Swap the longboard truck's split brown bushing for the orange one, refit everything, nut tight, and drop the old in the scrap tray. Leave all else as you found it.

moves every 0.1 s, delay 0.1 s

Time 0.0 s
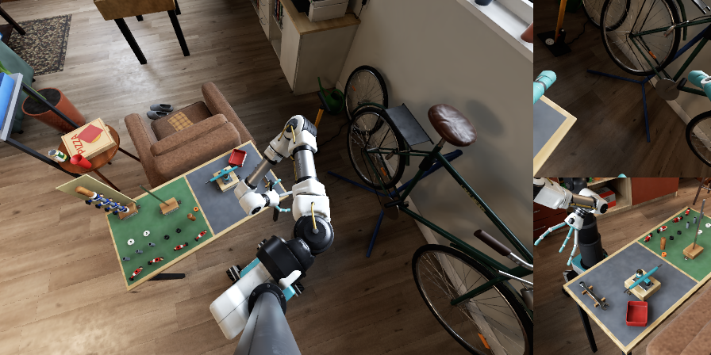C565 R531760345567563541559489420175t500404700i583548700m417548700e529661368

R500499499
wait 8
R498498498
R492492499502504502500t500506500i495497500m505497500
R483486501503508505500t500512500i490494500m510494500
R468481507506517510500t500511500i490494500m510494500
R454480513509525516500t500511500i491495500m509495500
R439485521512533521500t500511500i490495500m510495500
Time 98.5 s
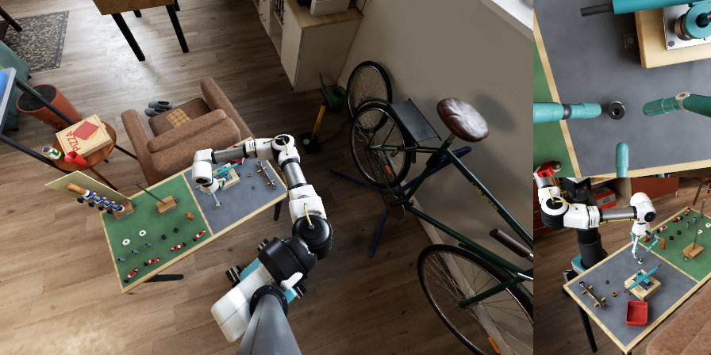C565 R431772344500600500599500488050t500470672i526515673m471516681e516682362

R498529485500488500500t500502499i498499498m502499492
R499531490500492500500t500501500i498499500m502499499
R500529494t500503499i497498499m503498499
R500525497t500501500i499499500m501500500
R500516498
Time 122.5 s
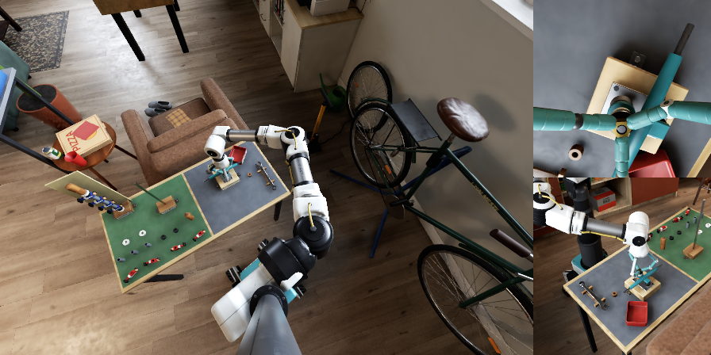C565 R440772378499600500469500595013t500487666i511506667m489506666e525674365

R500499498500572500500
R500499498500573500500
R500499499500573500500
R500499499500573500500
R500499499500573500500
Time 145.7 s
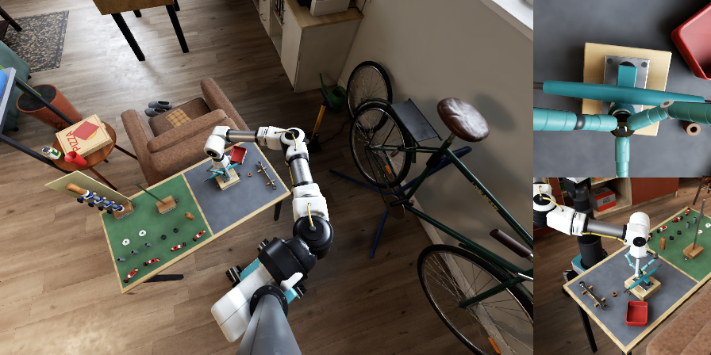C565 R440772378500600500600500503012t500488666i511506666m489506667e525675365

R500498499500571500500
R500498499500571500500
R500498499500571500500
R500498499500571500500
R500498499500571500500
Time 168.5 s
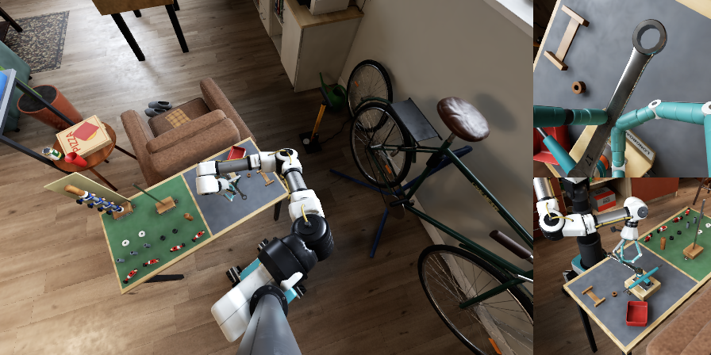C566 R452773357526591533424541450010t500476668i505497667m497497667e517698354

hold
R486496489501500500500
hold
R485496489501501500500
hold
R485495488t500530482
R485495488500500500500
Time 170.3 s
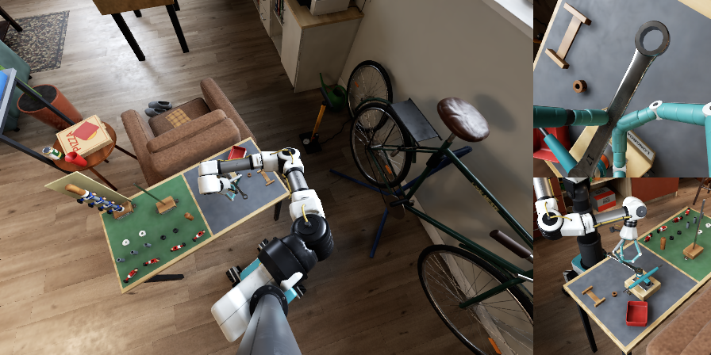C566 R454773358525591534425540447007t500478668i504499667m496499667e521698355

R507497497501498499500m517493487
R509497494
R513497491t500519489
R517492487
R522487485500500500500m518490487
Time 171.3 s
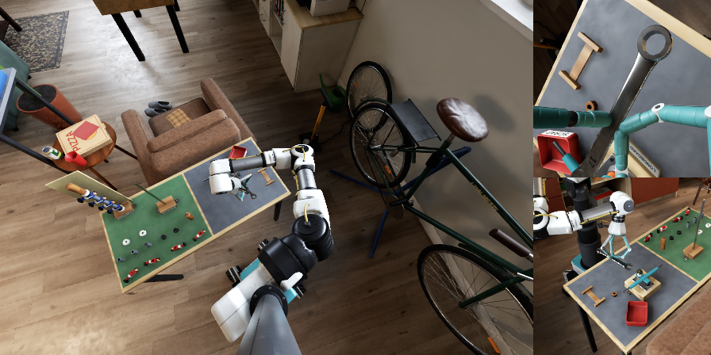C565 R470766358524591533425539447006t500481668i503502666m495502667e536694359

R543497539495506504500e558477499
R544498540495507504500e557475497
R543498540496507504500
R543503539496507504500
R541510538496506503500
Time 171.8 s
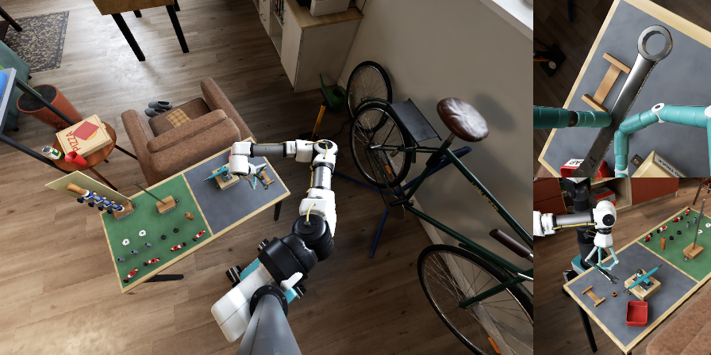C565 R486765372522594525418531451006t500481668i503502666m495502667e557686358

R534523531496505503500
R525536523
R515545512
R508548505500501500500
R502541501
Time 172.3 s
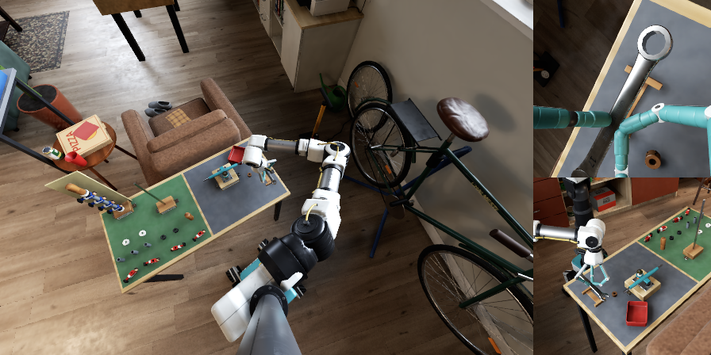C565 R497778382520596519415527455006t500481668i503502666m495502667e567684354

R500531499
R500518499
R500508498
hold
hold
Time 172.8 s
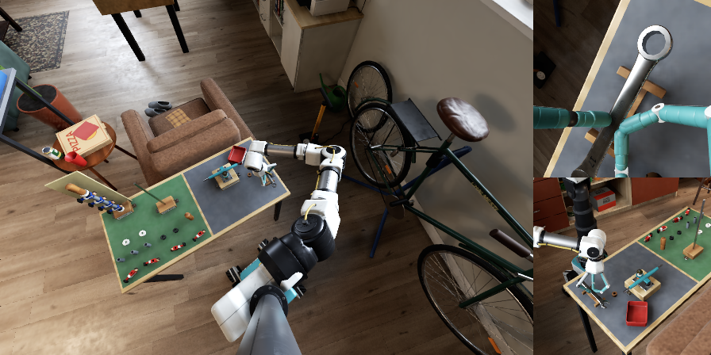C565 R498788383520596519415527455006t500481668i503502666m495502667e566689353

hold
R499502499500500501500
R499507499501501501500
R499510499
R499512499501501501500
R499510499
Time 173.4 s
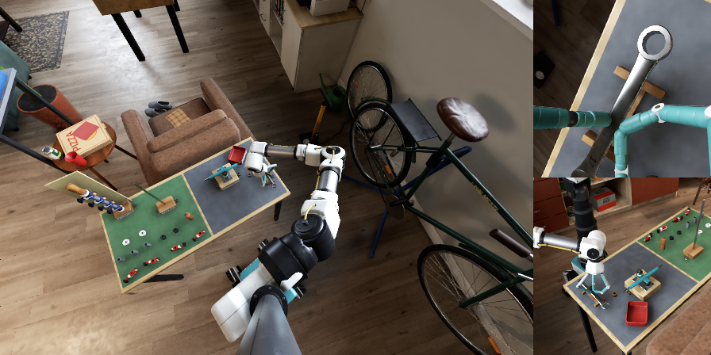C565 R497790383519596520414526456006t500481668i503502666m495502667e566690353

R499508499
hold
hold
hold
hold
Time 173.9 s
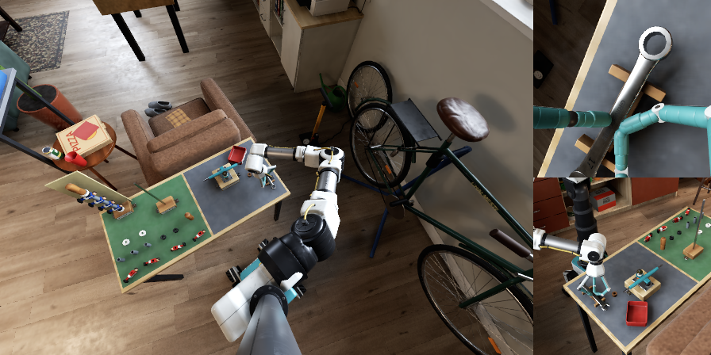C565 R497794383519596520414526456006t500481668i503502666m495502666e565691353

hold
R500499499i485491488m517491488
Rt500513492i492495492m510495492
Rt500503497i506504498m496503498
R500499498t500496500i516509502m486509502
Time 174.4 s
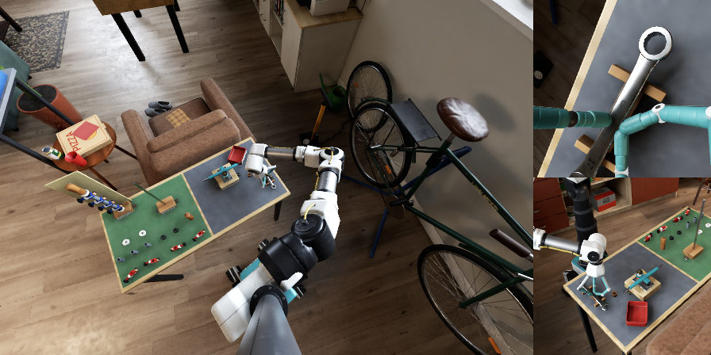C565 R497794383519596520414526456006t500481667i503502665m495503665e565691353

Rt500494501i516508503m485508503
Rt500494502i512506502m487506502
Rt500499501i504502501m496502501
hold
Rm501500500
hold
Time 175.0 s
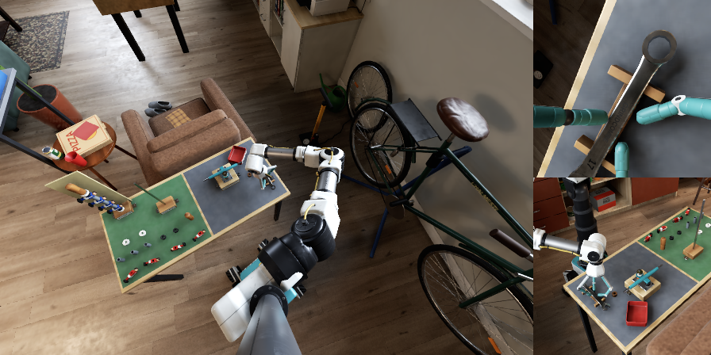C565 R497794383519596520414526456034t500477668i521512668m479512668e565691353

R500497499
R498491498
R496483496
R493475495499497500500
R489470494497491499500
R484474498493479499500
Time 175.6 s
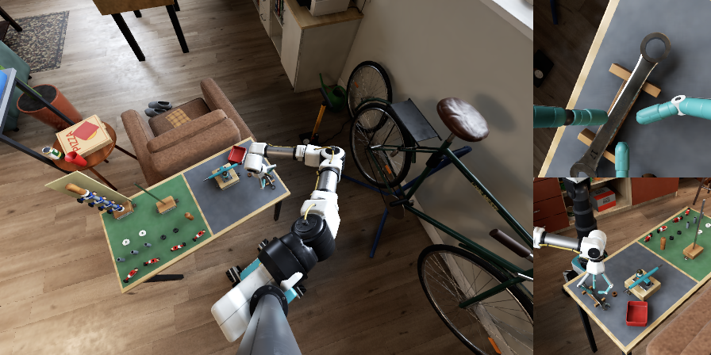C565 R496789382519596520415526455034t500477668i521512668m479512668e565690353

R478482502489466499500e492490507
R474489505487456499500
R472493507486450500500
R471494507487447501500
R471494508487446502500
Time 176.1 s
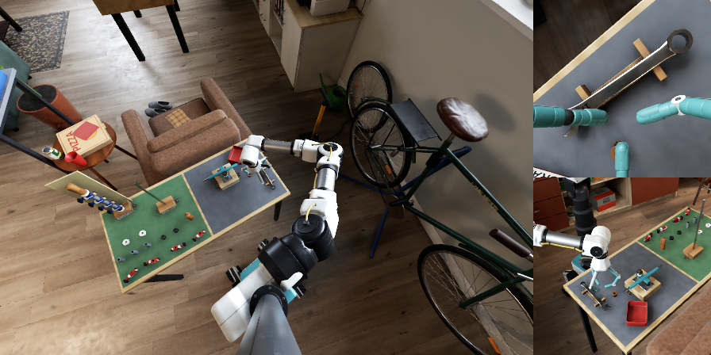C565 R487784383512599512448516416034t500477668i521512668m479512668e562687356

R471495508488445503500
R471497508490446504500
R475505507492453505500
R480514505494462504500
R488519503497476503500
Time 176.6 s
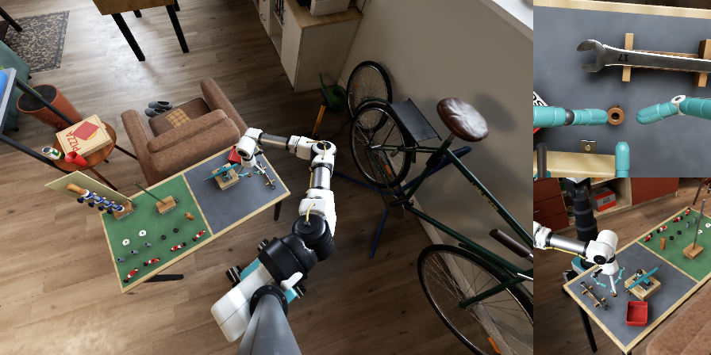C565 R475784386502600501514501401034t500477668i521512668m479512668e556687358

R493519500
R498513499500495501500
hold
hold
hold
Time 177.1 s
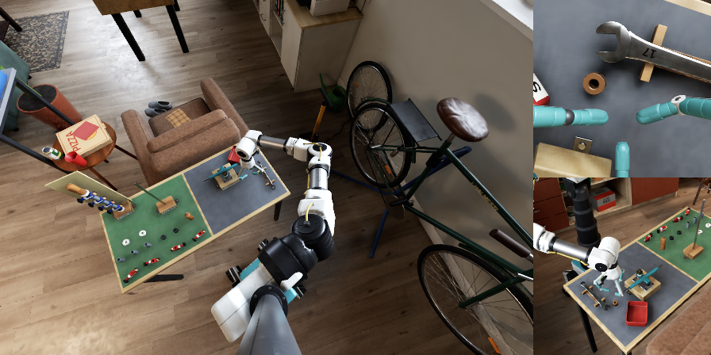C565 R473790386500600499530499405034t500477668i521512668m479512668e553690357

hold
hold
R500489500500499500500
R500480504500497500500
R501471520500487500500
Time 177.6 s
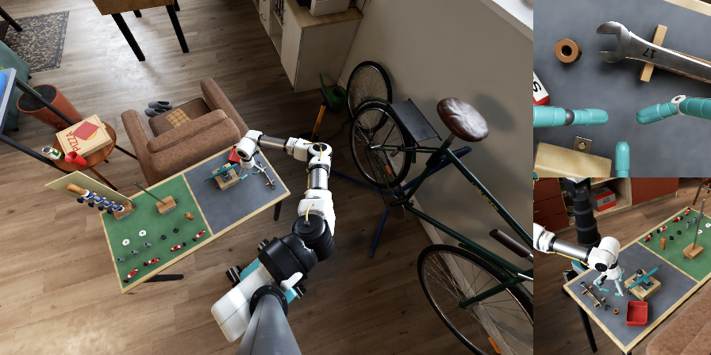C565 R473789386500600499530499405034t500477668i521512668m479512668e553690357

R503469536500477500500
R504472549500469500500
R504475552501466500500
R504481545501471500500
R503486533501478500500
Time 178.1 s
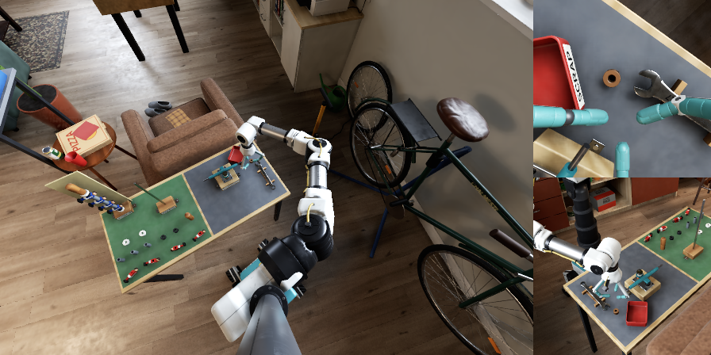C565 R474778402500600499560499420034t500477668i521512668m479512668e551685359

R502491519501486500500
hold
hold
R500498500
hold
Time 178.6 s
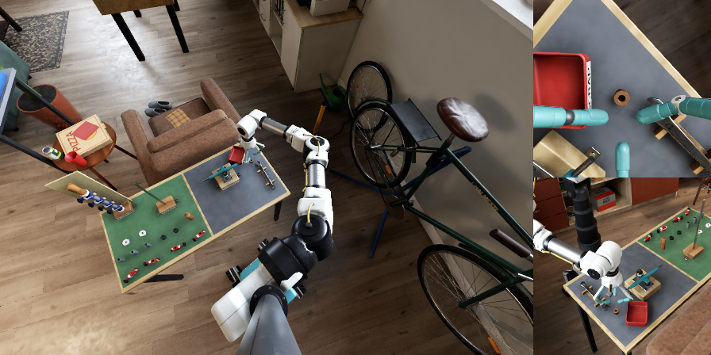C565 R475776409500600500572500430034t500477668i521512668m479512668e548684361

hold
Rt500499500
Rt500491510i507504510m493504510
Rt500468525i526515525m474514525
Rt500445529i547527529m453527529
Rt500448517i550529517m450529517
Rt500471505i531518505m469518505
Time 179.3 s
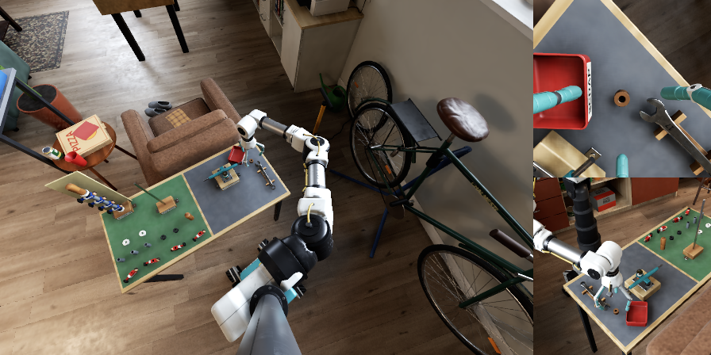C565 R475776409500600500572500430131t500427699i562536699m438536698e548684361

Rt500485500i513508500m487507500
Ri503502500
hold
Rt500502500i498498500m503499500
Rt500509500i493496500m508496500
R500499499t500511500i490494500m510495500
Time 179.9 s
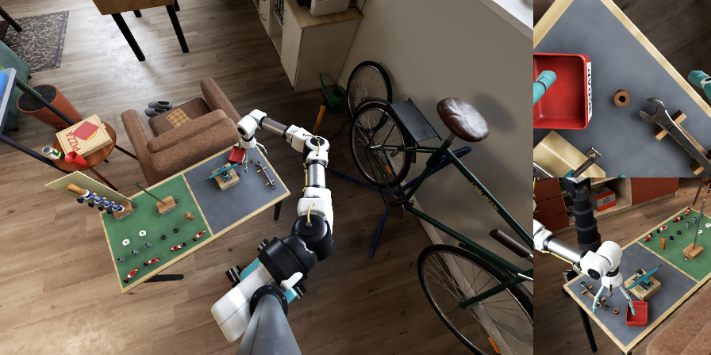C565 R475776409500600500572500430175t500404700i583548700m417547700e548684361

R500500499t500510500i490495500m509494500
Rt500510500i491495500m509494500
R500501498t500510499i491495499m509495499
Rt500510499i491495499m509495499
R500500498t500511500i490494500m510495500
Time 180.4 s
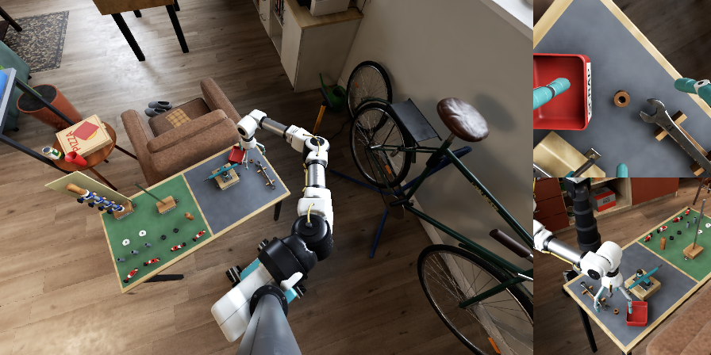C565 R475776409500600500572500430140t500423700i566538700m434538700e548684361

R500500499t500513500i489494500m511494500
R500500499t500512500i489494500m511494500
R500500499t500512500i490494500m511494500
R500500498t500512500i489494500m511494500
R500500498t500512500i489494500m511494500
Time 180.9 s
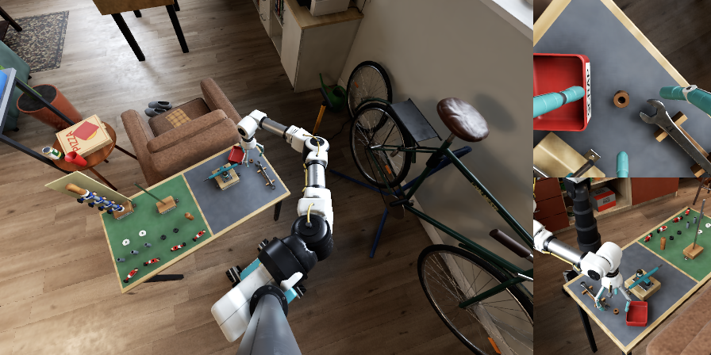C565 R475777409500600500572500430101t500443699i549529699m451528699e548684360

R500501498t500512500i490494500m510494500
Rt500512500i490494500m510494500
Rt500512500i490494500m510494500
R499499499t500512500i490494500m510494500
Rt500512500i490494500m510494500
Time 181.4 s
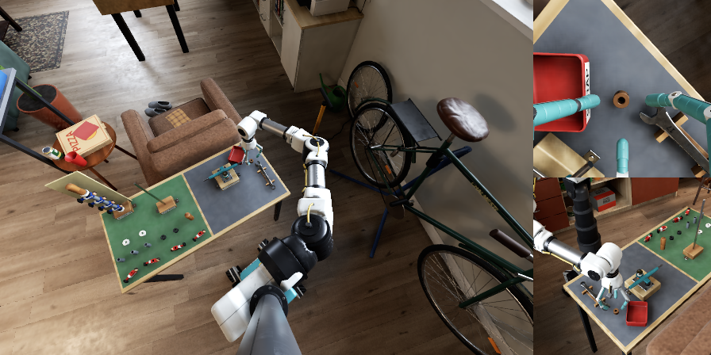C565 R475778409500600500572500430060t500464700i532519699m468519699e548684360

Rt500503499i497498499m503498499
Rt500511497i486492496m514492496
Rt500503500i497498500m503498500
Ri499499502
R500500499t500506499i492495499m508495499
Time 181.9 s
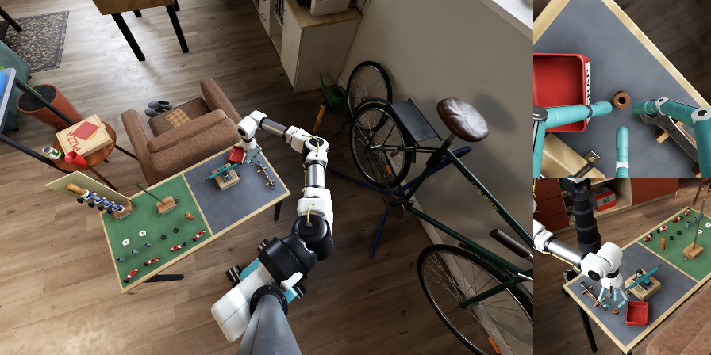C565 R474778409500600500572500430027t500479698i517510697m483510697e547684360

R500505501t500499501i501500501m499501501
R501511503t500497501m497502501
R501516503
R501519502
R500519500
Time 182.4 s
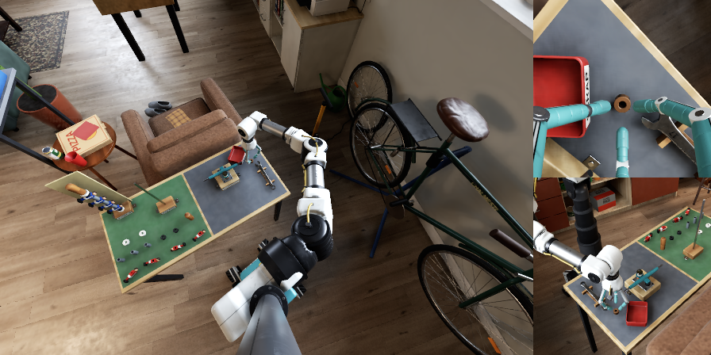C565 R475781410500600500572500430033t500477699i520511700m480511699e546686360

R500517500
R500515499500500500500
R500512499
hold
R500503499
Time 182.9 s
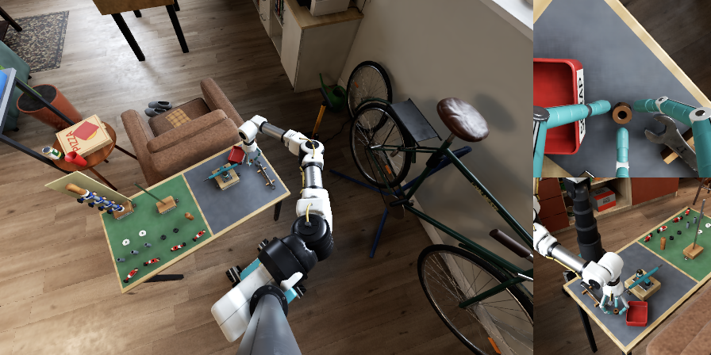C565 R475788410500600500572500430034t500477700i520511700m480512699e544689359

hold
hold
hold
Rt500503500i496498500m502498500
Rt500505500i495497500m504498500
Rt500505500i495497500m504498500
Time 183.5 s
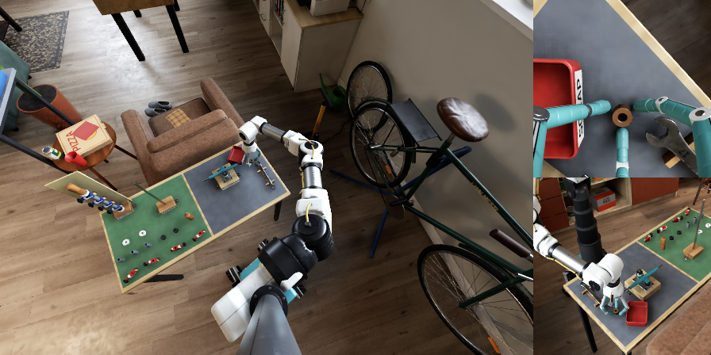C565 R475789410500600500572500430032t500477699i519511700m480511699e543689359

Rt500505500i495497500m504498500
Rt500505500i495497500m504498500
Rt500501500i498499499m500499500
Rt500507498i490494496m509495497
Rt500514495i482490492m518490493
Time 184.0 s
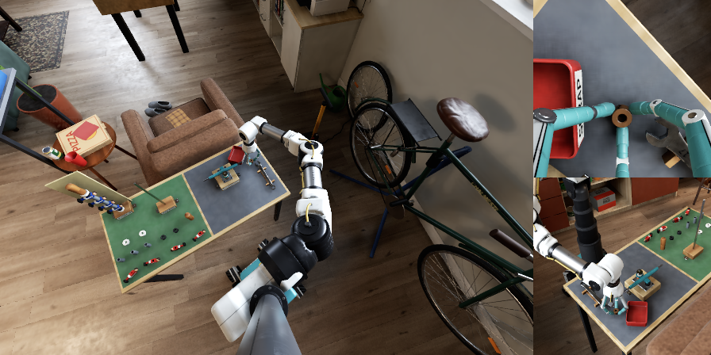C565 R475789410500600500572500430022t500483700i514508700m484509700e543689359

Rt500518493i477487490m523487490
hold
R500497498i478486490
R500490498
R500482498
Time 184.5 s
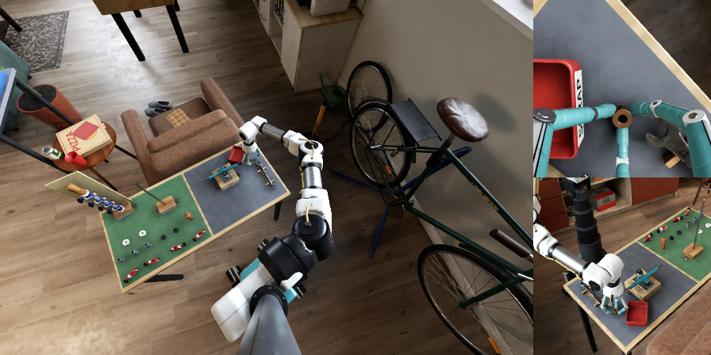C565 R475789410500600500572500430018t500485699i513508699m485509699e544689359

R500473499
R498469499
R491468502500501500500
R482470506
R469479510500502500500
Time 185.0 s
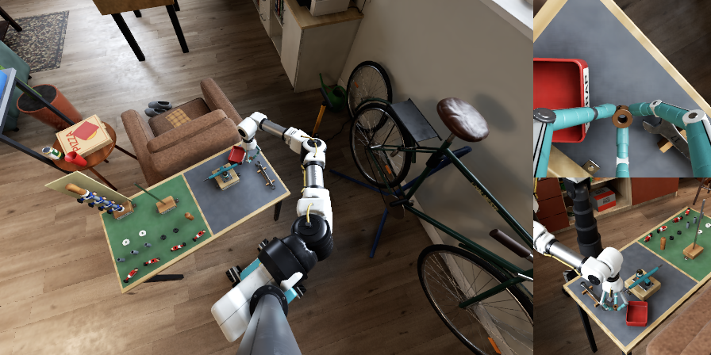C565 R474780411500600500572500430018t500485699i513508699m485509699e545686360

R459488515500503500500
R454495516500503499500
R455498516500503499500
R463499512501503500500
R473499508501502500500
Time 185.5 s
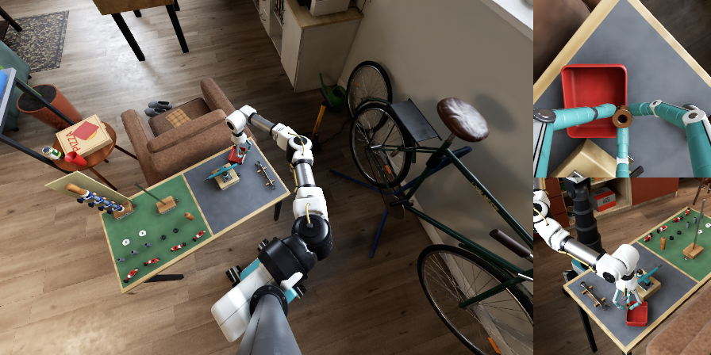C566 R460776416500600499569499428018t500485699i513508699m485509699e528684362

R485498504
R493498502m523488490
hold
hold
hold
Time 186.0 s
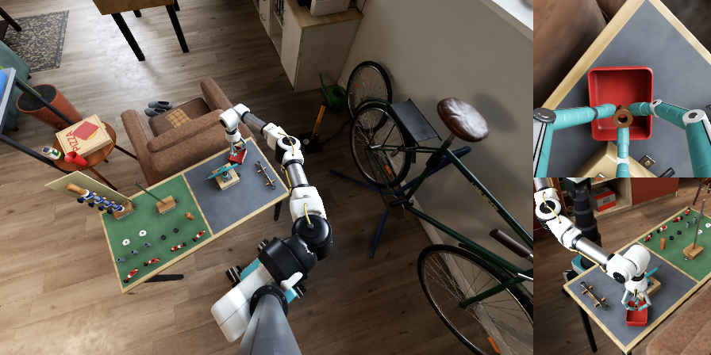C565 R453776419500600500568499427018t500485699i513508699m486509699e520684361

R500499498
R500505499
R500513499
R500519499
R500522499
R500520499
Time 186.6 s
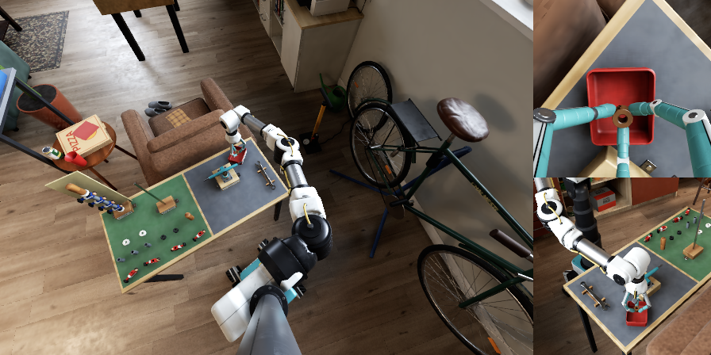C565 R453779419500600500568499426018t500485699i513508699m486509699e518685361

R500517499
R500511498
Rt500515495i477487490m522486491
hold
hold
